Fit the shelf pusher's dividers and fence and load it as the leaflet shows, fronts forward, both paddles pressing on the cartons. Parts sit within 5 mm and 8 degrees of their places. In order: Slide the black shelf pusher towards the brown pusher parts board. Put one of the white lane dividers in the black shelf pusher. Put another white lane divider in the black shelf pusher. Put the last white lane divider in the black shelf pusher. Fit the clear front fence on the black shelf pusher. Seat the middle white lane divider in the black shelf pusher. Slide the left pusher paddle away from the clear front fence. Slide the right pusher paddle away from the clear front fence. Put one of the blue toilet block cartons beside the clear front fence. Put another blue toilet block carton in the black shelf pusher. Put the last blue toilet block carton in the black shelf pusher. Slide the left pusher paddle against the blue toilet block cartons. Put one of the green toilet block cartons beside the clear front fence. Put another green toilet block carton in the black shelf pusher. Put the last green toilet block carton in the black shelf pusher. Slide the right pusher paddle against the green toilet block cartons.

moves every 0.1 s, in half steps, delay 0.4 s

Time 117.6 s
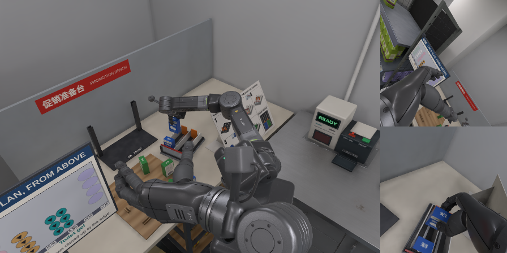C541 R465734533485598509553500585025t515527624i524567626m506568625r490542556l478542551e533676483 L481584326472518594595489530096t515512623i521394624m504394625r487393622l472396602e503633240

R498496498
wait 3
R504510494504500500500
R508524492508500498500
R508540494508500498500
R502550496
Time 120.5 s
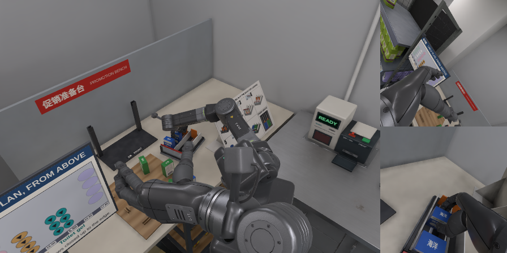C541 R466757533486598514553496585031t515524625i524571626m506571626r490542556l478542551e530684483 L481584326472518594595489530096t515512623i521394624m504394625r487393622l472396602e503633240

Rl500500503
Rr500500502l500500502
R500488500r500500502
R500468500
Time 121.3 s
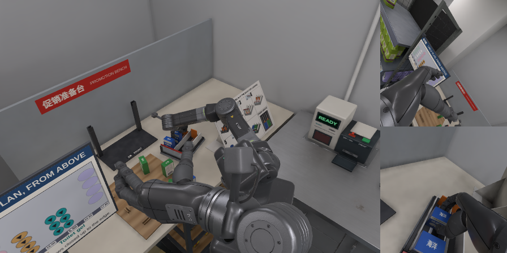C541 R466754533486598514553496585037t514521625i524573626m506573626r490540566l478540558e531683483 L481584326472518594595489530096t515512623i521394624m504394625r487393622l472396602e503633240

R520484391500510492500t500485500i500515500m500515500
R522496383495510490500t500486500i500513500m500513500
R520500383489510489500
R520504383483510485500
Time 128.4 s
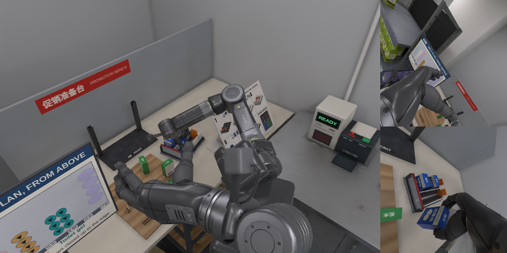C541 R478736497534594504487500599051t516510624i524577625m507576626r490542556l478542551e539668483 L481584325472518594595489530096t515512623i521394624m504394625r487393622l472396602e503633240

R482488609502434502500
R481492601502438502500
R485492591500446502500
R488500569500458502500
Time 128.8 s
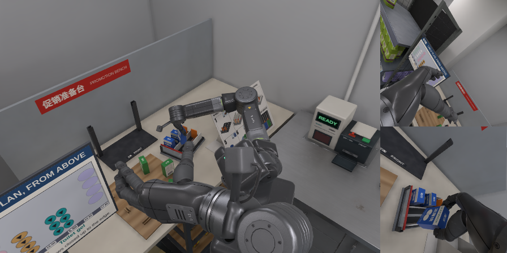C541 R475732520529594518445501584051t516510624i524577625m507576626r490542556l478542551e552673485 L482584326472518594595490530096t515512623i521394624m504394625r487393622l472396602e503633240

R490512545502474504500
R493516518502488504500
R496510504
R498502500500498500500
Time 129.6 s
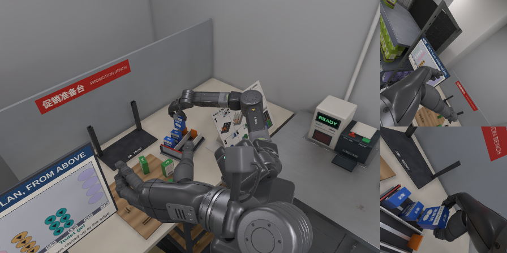C541 R471734541518594529415500553051t516510624i524577625m507576626r490542556l478542551e555677486 L482584326472518594595490530096t515512623i521394624m504394625r487393622l472396602e503633240

R497524510502494498500
R496540508e488506501
R496548502500498500500e488504501
R498554498
R498552498
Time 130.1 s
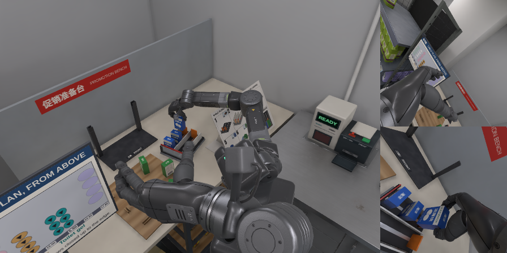C541 R471736542517594530414500551051t516510624i524577625m507576626r490542556l478542551e554678486 L482584326472518594595490530096t515512623i521394624m504394625r487393622l472396602e503633240

R496550498e492526502
R496544498
R498534500
R496522500
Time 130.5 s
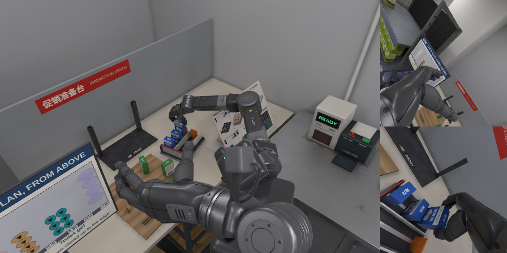C541 R471746543517594530413500550051t516510624i524577625m507576626r490542556l478542551e552679486 L482584326472518594595489530096t515512623i521394624m504394625r487393622l472396602e503633240

R496516498
R498512498
hold
R498500500
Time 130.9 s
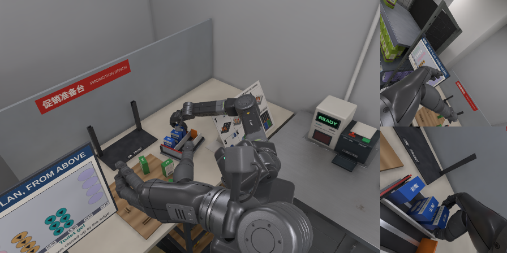C541 R471754543517594530413500550051t516510624i524577625m507576626r490542556l478542551e550683486 L482584326472518594595490530096t515512623i521394624m504394625r487393622l472396602e503633240

hold
hold
hold
hold
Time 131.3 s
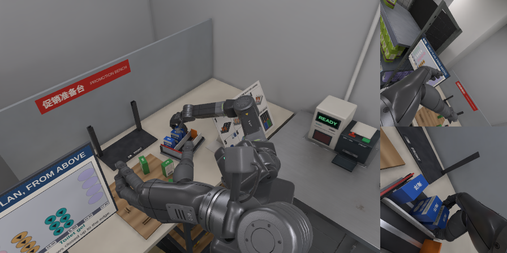C541 R471757543517594530413500550051t516510624i524577625m507576626r490542556l478542551e550684486 L482584326472518594595490530096t515512623i521394624m504394625r487393622l472396602e503633240

R498498498
R498496496
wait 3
Rt500506500i500497500m500496499
Rt501500500i500499500m500499500
Rt500499500i500501500m500501500
Rt500499500i500502500m500502500
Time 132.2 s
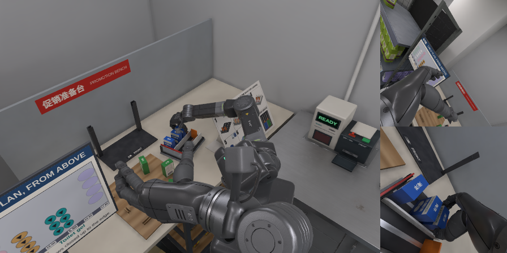C541 R471757543517594530413500550051t516510624i524577625m507576626r490542556l478542551e550684486 L482584326472518594595490530096t515512623i521394624m504394625r487393622l472396602e503633240

Rt499499500i500503500m500503500
Rt500498500i500503500m500503500
Rt500496500i500506500m500508500r500500503l501498502
Rt500498500r500499504l500499502
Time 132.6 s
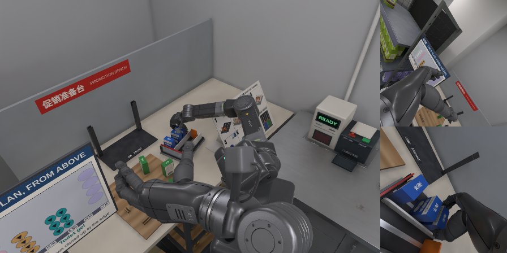C541 R471757543517594530413500550055t516508624i524578625m507578626r490542556l478542551e550684486 L482584326472518594595490530096t515512623i521394624m504394625r487393622l472396602e503633240

Rt499501500i500504500r501497504l500499504
Rm500501500r500499505l500499503
Rr500500504l501498505
Rr500501503l501499504
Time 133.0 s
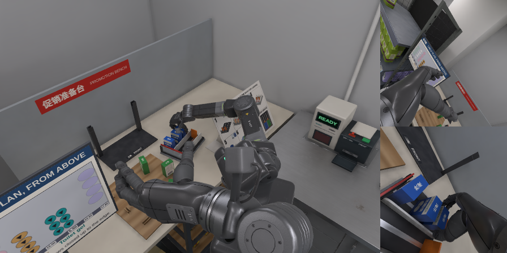C541 R471757543517594530413500550064t516505624i524584625m507585626r490542559l478541552e550684486 L482584326472518594595490530096t515512623i521394624m504394625r487393622l472396602e503633240

R498490500t500501500r500500502l501499503
R498474500r500500502l500500502
R496454506504500498500i499500500l500500501
R497444518508500496500r500500501
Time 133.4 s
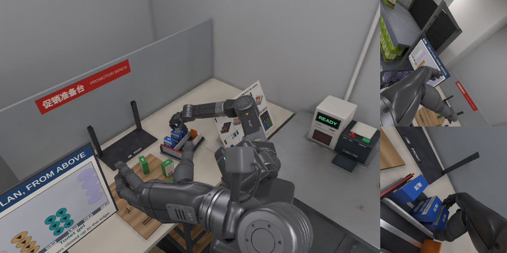C541 R471757543517594530413500550064t515507624i524585625m507586626r490541564l479539558e550684486 L482584326472518594595490530096t515512623i521394624m504394625r487393622l472396602e503633240

R496464538514500491500
R497506562521500487500
R498542570525500485500e440514497
R497556562523500487500
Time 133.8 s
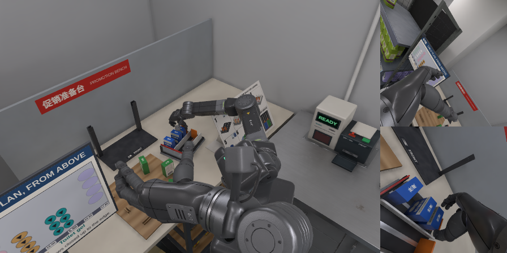C541 R471749545518593533413500550063t515507624i524585625m507586626r490541566l478539559e551682486 L482584326472518594595490530096t515512623i521394624m504394625r487393622l472396602e503633240

R494550538516500491500
R495542512
R492526492
R489512483
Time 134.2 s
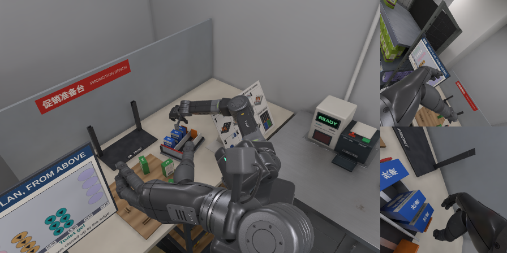C541 R471754558526585546413500550063t515507624i523585625m507586626r490540566l478539559e541684485 L482584326472518594595490530096t515512623i521394624m504394625r487393622l472396602e503633240

R487502477502500500500
R485500477
R487500483
R491500488t503500500
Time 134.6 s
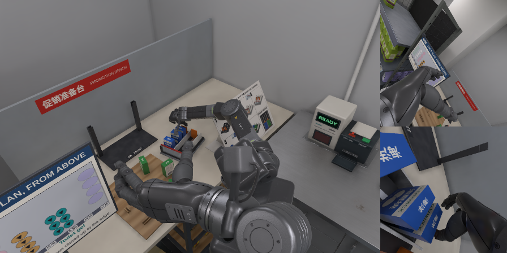C541 R470760558528583548413500550063t515507624i523585625m507586626r490540566l478539559e537687485 L481584326472518594595489530096t515512623i521394624m504394625r487393622l472396602e503633240

hold
hold
hold
hold
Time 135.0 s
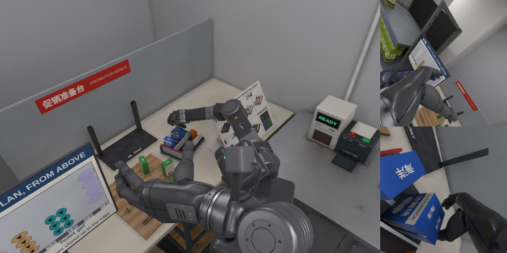C541 R468760555528583549413500550063t515508624i523585625m507586626r490540566l478539559e537687485 L481584326472518594595489530096t515512623i521394624m504394625r487393622l472396602e503633240

R498498500
hold
R498492498
R498476498
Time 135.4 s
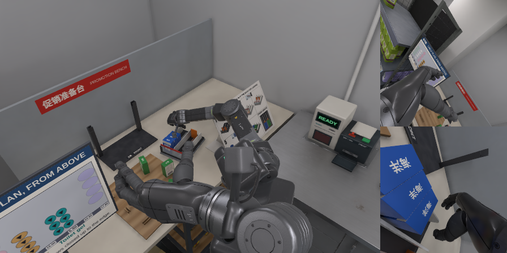C541 R468760555528583549413500550062t515508624i523585625m507586626r490540566l478539559e537687485 L482584326472518594595490530096t515512623i521394624m504394625r487393622l472396602e503633240

R498458492498500500500t500504500i500496500m500496500
R494446470496504502500t500505500i500495500m500495500
R489442444492506504500t500505500i500495500m500495500e526468503
R486456417488510507500t500504500i500495500m500495500e524472503
R483472399486512509500t500502500i500499500m500498499e524478501
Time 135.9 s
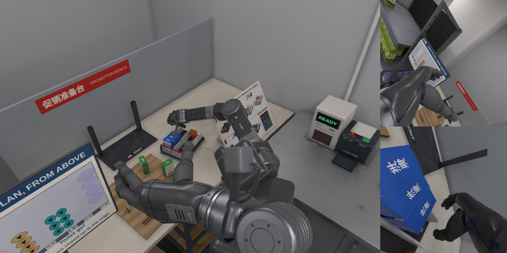C541 R468757555528583549413500550062t515508624i523585625m507586626r490540566l478539559e539685485 L481584326472518594595489530096t515512623i521394624m504394625r487393622l472396602e503633240

R482482391486514509500t500499500
R480486391484514509500t500501500i500499500m500499500
R482492391484514509500t500505500i500497500m500497500r500500499
R482494391484514509500t500501500i501500500m500500501r500499500
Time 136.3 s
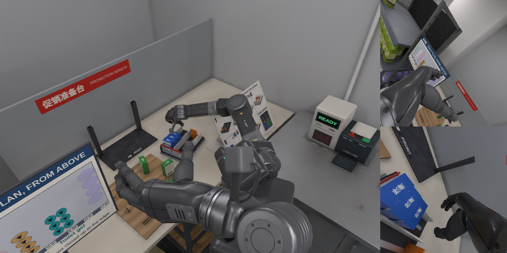C541 R466748542527587542416500554050t515514624i523579625m507579626r490540566l478539559e544680486 L482584326472518594595490530096t515512623i521394624m504394625r487393622l472396602e503633240

R482498389485514511500t500501500i501500500m499500500e492490498
R480502389485514511500m500501500r500500501
R482504389487514511500
R482508391487512511500
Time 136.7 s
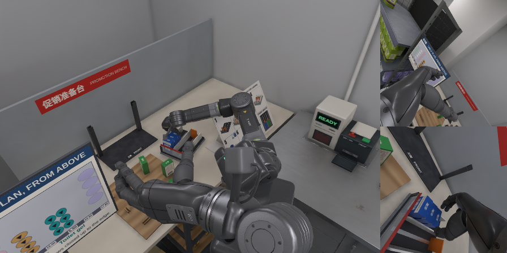C541 R462746520524592531421499562046t515516624i523577625m507577625r490540565l478539559e546679486 L481584325472518594595489530096t515512623i521394624m504394625r487393622l472396602e503633240

R483510403489512511500
R486510415488510509500e472494495
R489508435490508507500e474496495
R492504456494506504500i499500500e482500497
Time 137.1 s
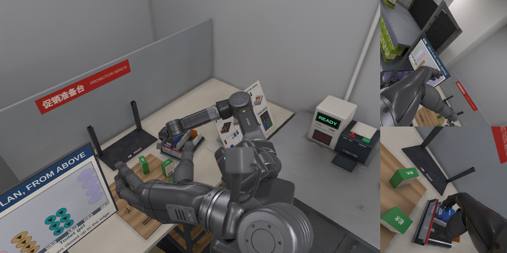C541 R459746497518596520428499569047t515516624i524578625m506578625r490540566l478539559e542678485 L481584325472518594595489530096t515512623i521394624m504394625r487393622l472396602e503633240

R495502478e490502499
hold
hold
hold
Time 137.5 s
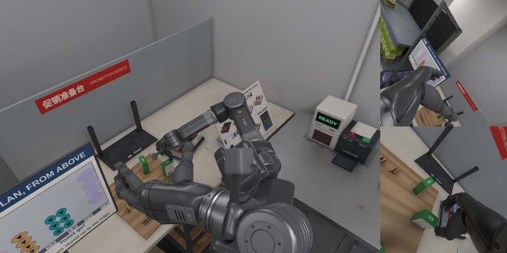C541 R456748480513598513433500574047t515516624i524578625m507578625r490540566l478539559e537678484 L481584325472518594595489530096t515512623i521394624m504394625r487393622l472396602e503633240

hold
hold
R498500502
hold
hold
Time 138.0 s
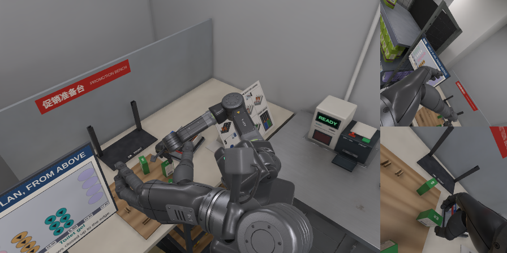C541 R456748479513598512433500574047t515516624i523578625m507578625r490540566l478539559e537678484 L481584325472518594595489530096t515512623i521394624m504394625r487393622l472396602e503633240

R498516506498502500500
R497532510498504500500
R499544510500504500500
R498544504
R500538502
R500530502
R500516502
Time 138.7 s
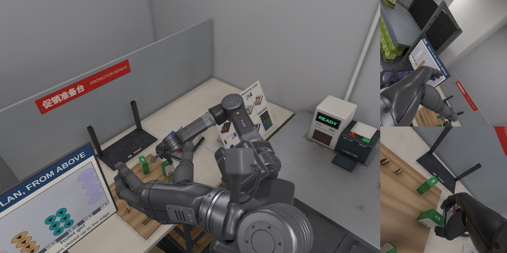C541 R456754480513599511435500576047t515516624i523578625m507578625r490540566l478539559e536681484 L481584325472518594595489530096t515512623i521394624m504394625r487393622l472396602e503633240

R500506500
hold
Rt500503500i500497500m500497500
Rt500505500i500495500m500495500
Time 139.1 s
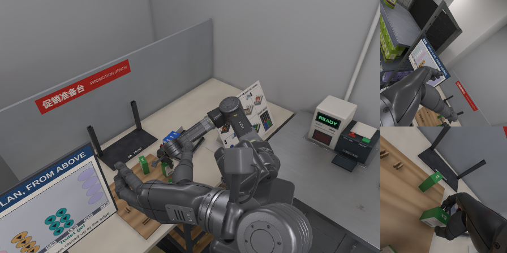C541 R456760481513598511435500576047t515516624i523578625m507578625r490540566l478539559e535683484 L481584325472518594595489530096t515512623i521394624m504394625r487393622l472396602e503633240

Rm500495500
Rt500504500i500495500m500495500
Rt500504500i500495500m500495500
Rt499504500i500495500m500495500
Rt499504500i500495500m500495500
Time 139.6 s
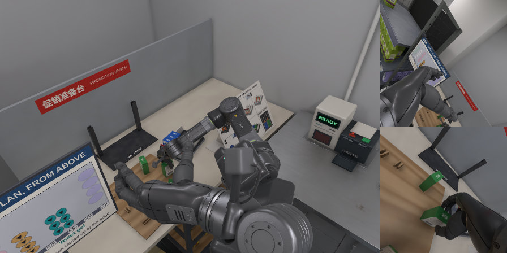C541 R456760481513599511435500576040t515519624i523575625m507575625r490540566l478539559e535684484 L481584325472518594595489530096t515512623i521394624m504394625r487393622l472396602e503633240

Rt500504500i500495500m500495500
Rt500505500i500495500m500498500
Rt500503499i500499499
Rt501507498i500498499m500497498r500500498l500500499
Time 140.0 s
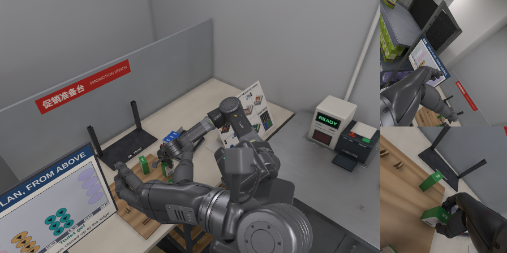C541 R456760481513599511435500576030t515524624i523569625m507569625r490540566l478539559e535684484 L481584325472518594595489530096t515512623i521394624m504394625r487393622l472396602e503633240

Rt501511497i499496499m499495498r500500497l501500497
Rt501512497i499495499m499494498r500500497
Ri499494498r500500497l501501497
Rm500494498r500500497
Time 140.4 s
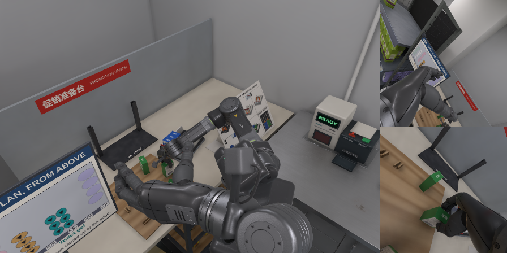C541 R456760481513599511435500576027t515525625i524567625m507567626r490540566l478539559e535684484 L481584325472518594595489530096t515512623i521394624m504394625r487393622l472396602e503633240

Ri500494499r500500497l500500498
Rr500500497l500500498
hold
Rr500501497l500501498
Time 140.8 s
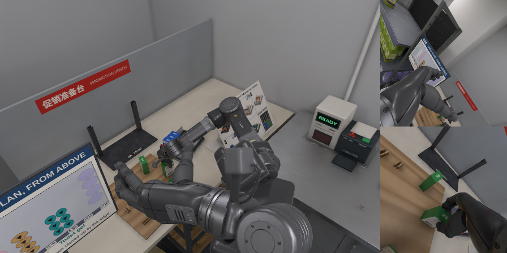C541 R456760481513599511435500576025t515526624i523567625m506567625r490540562l479540556e535684484 L481584325472518594595489530096t515512623i521394624m504394625r487393622l472396602e503633240

hold
R498490500
R498474500r500501499l500501498e504484500
R500454504500494500500e520474503
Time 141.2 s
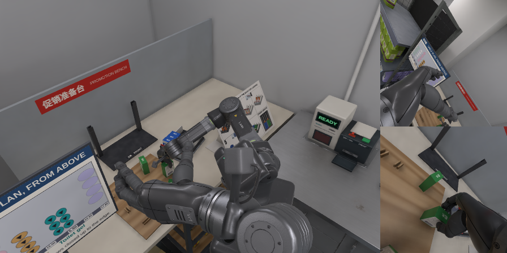C541 R456760481513599511435500576025t515526624i524566626m506567625r490540559l479540553e535684484 L481584325472518594595489530096t515512623i521394624m504394625r487393622l472396602e503633240

R505434512500480500500
R511432521500462500500r499501499
R516444531500444500500
R520460537500434498500
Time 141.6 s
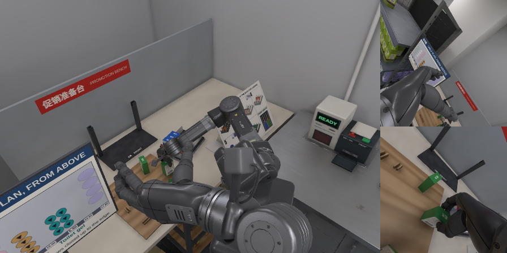C541 R456756481513599511434500575025t515526624i524566626m506567625r490541557l478541551e536681484 L481584325472518594595489530096t515512623i521394624m504394625r487393622l472396602e503633240

R520468539498430500500
R520470539498430500500e570502496
R518474537500432500500
R516474537500432500500
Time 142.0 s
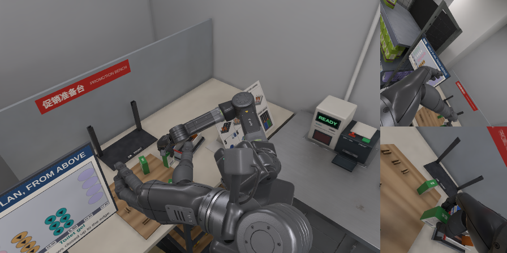C541 R459745487509598515412500547025t515526624i524566626m506567625r490542556l478542551e552679486 L482584325472518594595489530096t515512623i521394624m504394625r487393622l472396602e503633240

R518478537500434500500
R518476537500434500500
R518478537500432500500
R516476539500428500500
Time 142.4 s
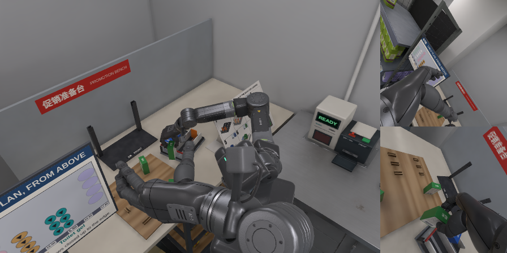C541 R463739494501599517400501501025t515526624i524566626m506567625r490542556l478542551e563680485 L482584325472518594595490530096t515512623i521394624m504394625r487393622l472396602e503633240

R516478539500426500500
R516478537500428500500
R516482533500436500500e442490505
R512486529500444500500
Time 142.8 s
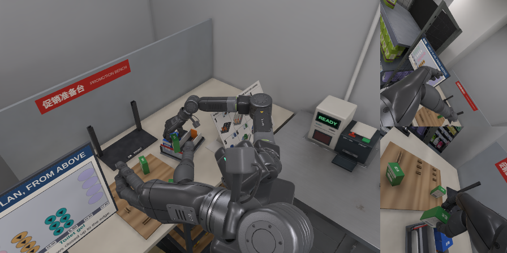C541 R467735503493599515410501456025t515526624i524566626m506567625r490542556l478542551e563681485 L482584325472518594595490530096t515512623i521394624m504394625r487393622l472396602e503633240

R507500520500462500500
R503514510500478500500
hold
R500504500
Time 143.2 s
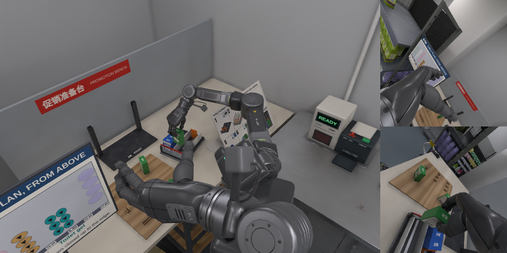C541 R471731510487599510439500421025t515526624i524566626m506567625r490542556l478542551e553680486 L482584326472518594595490530096t515512623i521394624m504394625r487393622l472396602e503633240

hold
hold
Rt500511498i499494498r500501499
hold
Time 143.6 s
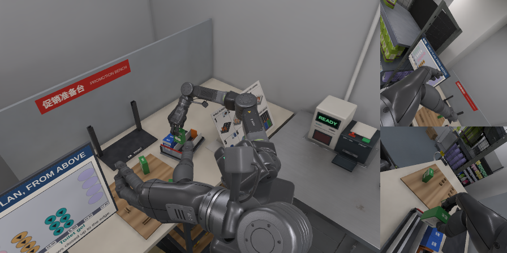C541 R471733511486599508447500415025t515526624i524566626m506567625r490542556l478542551e550681486 L482584326472518594595490530096t515512623i521394624m504394625r487393622l472396602e503633240

R496500500
R490512499502500496500
R484526497502502494500
R486542497
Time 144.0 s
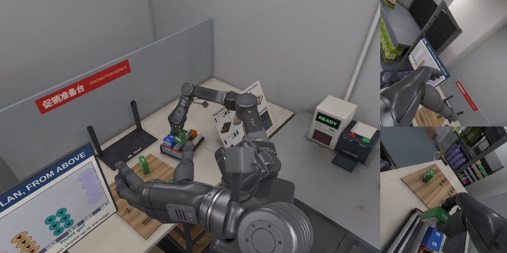C541 R472733511486599509447500415025t515526624i524566625m506566625r490543556l478542551e550681486 L482584326472518594595490530096t515512623i521394624m504394625r487393622l472396602e503633240

R494552498500502498500
R498558498
R498556498
R498554498e490514501
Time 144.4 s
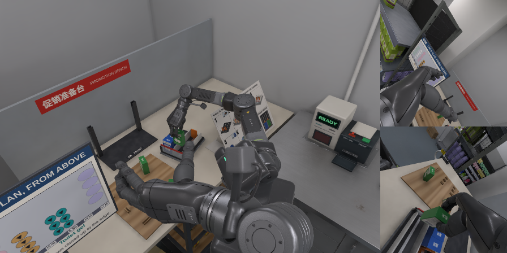C541 R470738511488599509447502415025t514526624i523566625m506566625r490543556l478542550e547682486 L482584326472518594595490530096t515512623i521394624m504394625r487393622l472396602e503633240

R498548500
R498536500
R500524498
R498516498
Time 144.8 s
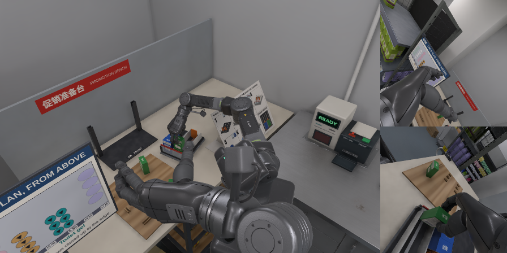C541 R470750511489599509446502416025t514526624i523566625m506566625r490543556l478542550e545686486 L482584326472518594595490530096t515512623i521394624m504394625r487393622l472396602e503633240

R498514498
hold
hold
hold
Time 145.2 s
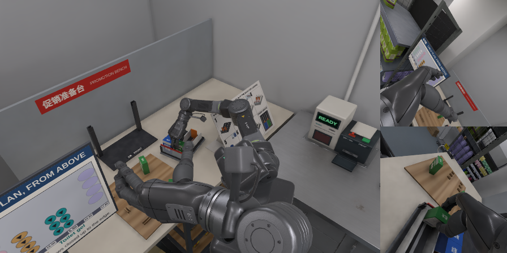C541 R470757511489599509446502416025t514526624i523566625m506566625r490543556l478542550e544688486 L481584326472518594595490530096t515512623i521394624m504394625r487393622l472396602e503633240

R498498500
R498482500
R498462500
R496444498502500500500
R498440498
